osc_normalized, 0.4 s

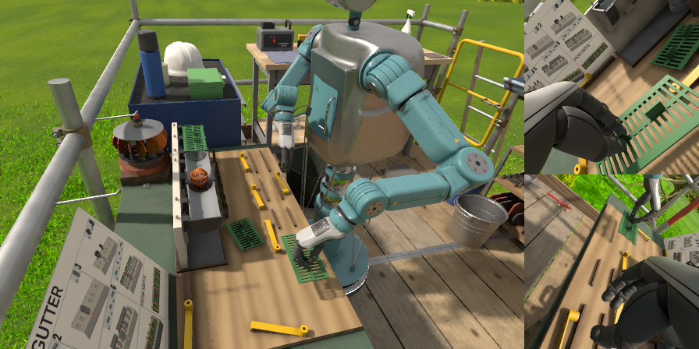R 296 111 891, 0 -8 -100, 27 96 -8, 33, tips 15 23 124, 24 71 125, 6 70 125. L 360 498 848, 0 0 -100, -100 3 0, 0, tips 15 -40 125, 24 -53 126, 7 -53 125. Base. Camera 619 960 1456, -23 -79 -57, -97 25 4

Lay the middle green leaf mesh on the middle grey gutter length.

[0.000, 0.000, 0.000, 0.000, 0.000, 0.000, 0.32, 0.000, 0.000, 0.000, 0.000, 0.000, 0.000, 0.000, 0.000, 0.000, 0.337, -0.381, 0.317, 0.000, 0.000, 0.000, 1.00, 0.000, 0.000, 0.000, 0.000, 0.000, 0.000, 0.000, 0.000, 0.000, 0.000, 0.000, 0.000]
